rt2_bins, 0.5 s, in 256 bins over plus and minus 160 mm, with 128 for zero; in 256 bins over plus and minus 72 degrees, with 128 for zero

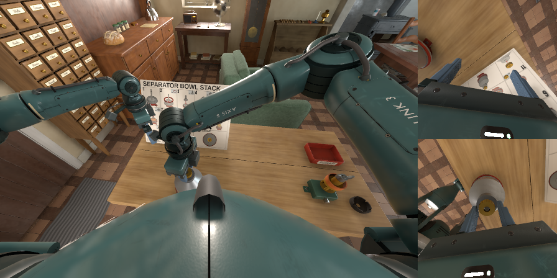R 316 73 157, 0 0 -100, 96 -26 0, 42. L 499 248 152, 0 1 -100, 86 52 0, 110. Base. Head 0 50. Camera 106 0 572, 64 0 -77, 0 -100 0

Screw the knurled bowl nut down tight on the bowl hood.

0 128 128 128 128 128 230 158 128 128 128 128 128 128 0 128 128 128 128 128
